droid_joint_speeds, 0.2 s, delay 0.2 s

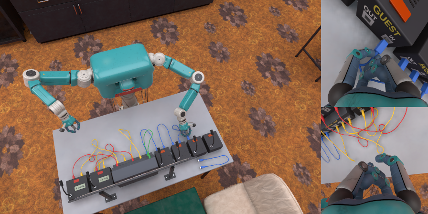R joints 87 118 -78 130 -72 63 6, 357 -412 291, 38 18 -91, -82 -38 -42, 0, tips 0 18 96, 11 0 123, 0 -16 67, -12 0 123. L joints 54 61 -74 102 -146 60 72, 553 334 33, 60 12 -79, 80 -1 60, 0, tips 0 -18 95, 8 0 121, 0 16 67, -7 0 121. Torso joints 500. Base. Camera 1049 -81 1659, -44 16 -88, 33 94 1

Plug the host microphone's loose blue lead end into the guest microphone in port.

[0.00, -0.02, 0.00, -0.01, 0.00, 0.00, 0.00, 1.00, 0.000, 0.000, 0.000, 0.000, 0.000, 0.000, 0.000, 0.000, 0.000, 0.000, 0.000, 0.000, 0.04, -0.08, 0.00, -0.18, 0.07, -0.06, -0.10, 1.00, 0.000, 0.000, 0.000, 0.000, 0.000, 0.000, 0.000, 0.000, 0.000, 0.000, 0.000, 0.000, 0.000, 0.000, 0.000, 0.00]
